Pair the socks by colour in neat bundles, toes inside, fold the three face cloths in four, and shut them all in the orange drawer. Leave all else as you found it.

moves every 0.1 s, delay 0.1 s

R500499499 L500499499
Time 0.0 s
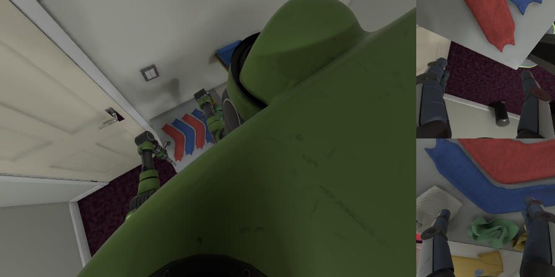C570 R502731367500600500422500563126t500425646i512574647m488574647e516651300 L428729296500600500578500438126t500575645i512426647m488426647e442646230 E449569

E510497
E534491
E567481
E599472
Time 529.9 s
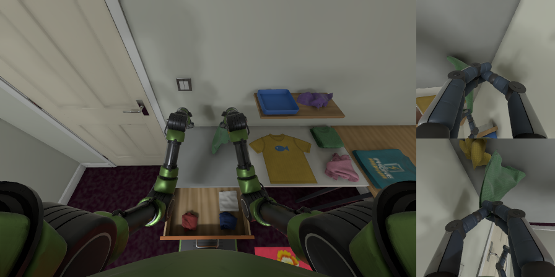C554 R522653391480590539475534409000t500499644i512502646m488505646e546649278 L472653390518590539476465591000t500500642i512501645m488497646e450650278 E500555

Lt500506502i500495502
hold
Lt500505502i500495502
Lt500506502
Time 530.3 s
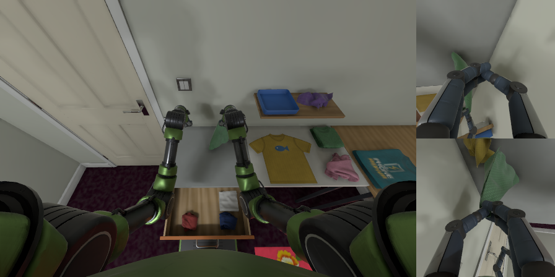C554 R521652392481590540477535409000t500499644i512502646m488505646e546649279 L471652391518590540475465590000t500501642i512500645m488497646e450649279 E500555

Li500494502
hold
Lt500506501
Lt500507502
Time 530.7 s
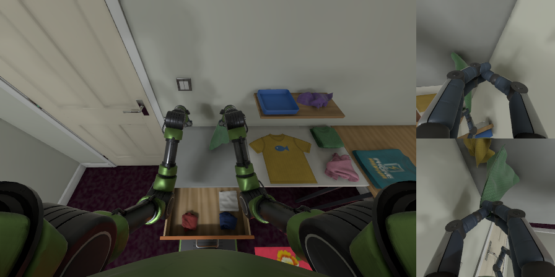C554 R521652392481590540477535409000t500499644i512502646m488505646e546649279 L471652391518590540475465590000t500501641i512501645m488497646e450649279 E500555

Lt500507502i500493503m500498501
Lt500507502
Li500492503
Lt500507502
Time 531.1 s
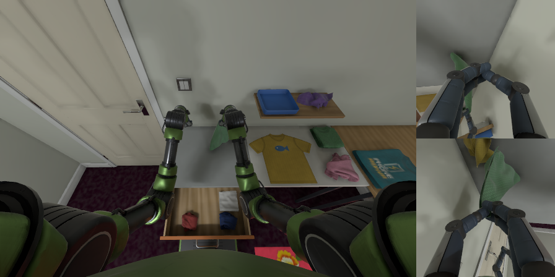C554 R521652392481590540477535409000t500499644i512502646m488505646e546649279 L471652391518590540475465590000t500502640i512501644m488497646e450649279 E500555

hold
hold
hold
Li500492503
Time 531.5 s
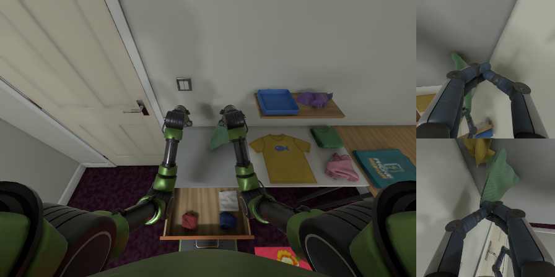C554 R521652392481590540477535409000t500499644i512502646m488505646e546649279 L471652391518590540475465590000t500505641i512498646m488495647e450649279 E500555

Lt500501502i500498501m500501500
R499496496500501501500 L497501496t500503501i500496500m500497500
R498492493499504502500 L493503493500499499500t500512502i500488500m500487500
R497487489498507505500 L487507488500499498500t500518502i500482500m500481500
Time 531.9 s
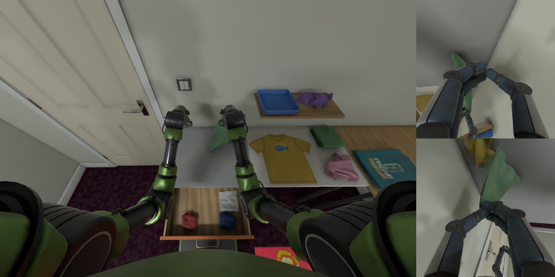C554 R520651391481590540476535409000t500499644i512502646m488505646e546649279 L470652391518590540475465590000t500509643i512492647m488494647e450649278 E500555

R497482485497511508500 L483509484499499496500i500483500m500482500
R497479482497513511500 L480511481499500496500i500490500m500489500
R496477480496515512500 L478512480499500495500
R495477479496516512500 L477513479500499495500t500501500
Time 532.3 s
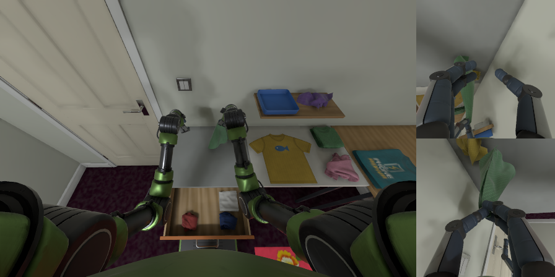C554 R519645386476589540460528413000t500499644i512502646m488505646e545649279 L464656385522589539473467590033t500526645i512475647m488476647e447652272 E500555

R494477478496516512500 L476513478500499495500
R492480475496516513500 L478514476499499495500t500499500
R490483472496515513500 L479515474498499495500i500501500
R487488468495515514500 L481516472498498494500
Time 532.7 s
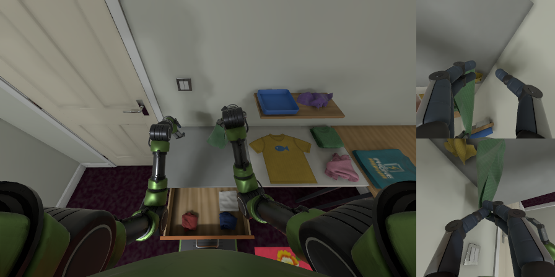C554 R517638379471587541442518421000t500499644i512503646m488505646e543649279 L457661378527588539470470590033t500526645i512475647m488476647e444654263 E500555

R485492465495515514500 L483517471497498493500m500501500
R483495463496515514500 L485518470497498492500
R482497462496515514500 L485518470497498492500
R481498462496515514500 L485518469497497492500
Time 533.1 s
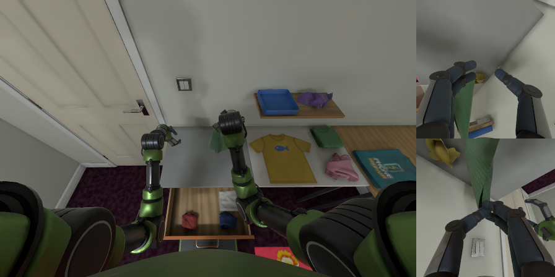C554 R512636369465584542429506430000t500499644i512503646m488505646e543650276 L452666370533587537466475591032t500525645i512476647m488476647e444655256 E500555

R480498462495514514500 L486518469497497493500
R479499462496514513500 L488518470497497493500
R478499462496513513500 L491518471497498494500
R476500463497512512500 L494517472497498494500
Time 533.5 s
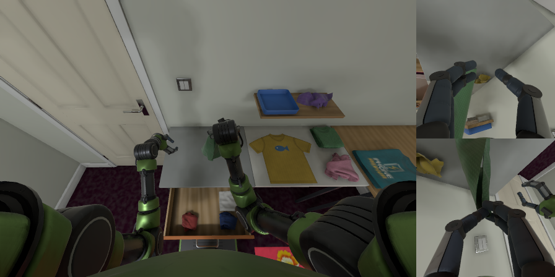C554 R505636357460580545419491442000t500499644i512503646m488505646e542651270 L448672361539585535461481590032t500525645i512476647m488476647e444655246 E500555

R474500464497511511500 L496516473497497495500
R472501465497510510500 L498516473498497496500
R471502465497509510500 L499516474498497496500
R473502467498509509500 L501515476498497496500
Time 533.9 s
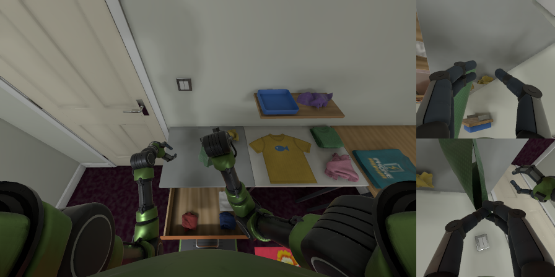C554 R495636345456576548414478455000t500499644i512503646m488504646e541653263 L446678351543584534457486589032t500525645i512476647m488476647e446654235 E500555

R475502469498508509500 L501514478497498496500
R479502474499507507500 L501512481498498497500
R483502480499505506500 L501509484
R489502487 L501506489499499499500
